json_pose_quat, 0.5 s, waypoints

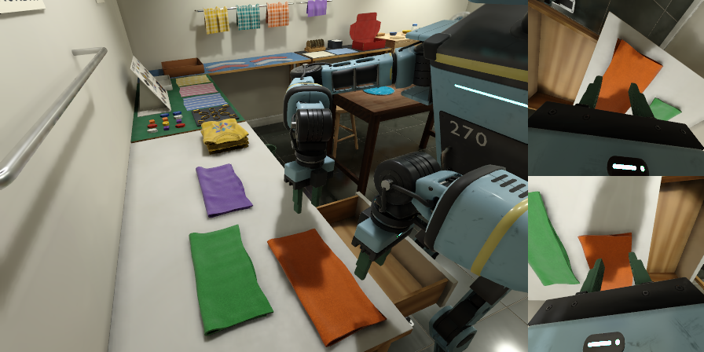R 486 -123 899, 6 6 -100, -98 -17 -7, 44. L 453 84 897, 8 -4 -100, 96 28 7, 48. Base. Camera 739 343 1349, -25 -79 -56, -94 33 -5
{"right": {"position": [0.486, -0.123, 0.899], "rotation": [0.042, -0.765, 0.643, -0.005], "gripper": 0.044}, "left": {"position": [0.453, 0.084, 0.897], "rotation": [0.045, 0.600, 0.799, 0.011], "gripper": 0.048}, "base": [0.000, 0.000, 0.000]}

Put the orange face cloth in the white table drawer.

{"right": {"position": [0.537, -0.099, 0.896], "rotation": [0.037, -0.860, 0.508, 0.024], "gripper": 0.048}, "left": {"position": [0.445, 0.064, 0.892], "rotation": [0.052, 0.470, 0.881, -0.005], "gripper": 0.051}}
